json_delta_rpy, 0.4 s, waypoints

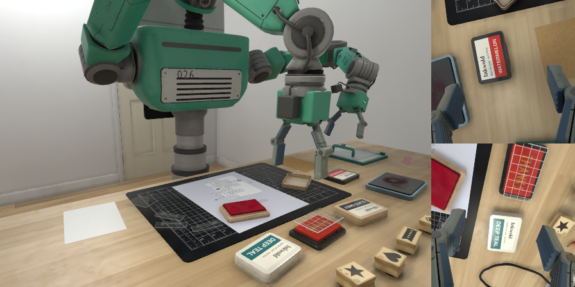R 566 -93 889, 0 0 -100, 100 6 0, 77. L 399 320 872, 10 -48 -87, -100 -5 -8, 87. Base. Camera 869 -475 1042, -80 55 -23, 56 83 0

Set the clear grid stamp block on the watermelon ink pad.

{"done": true}
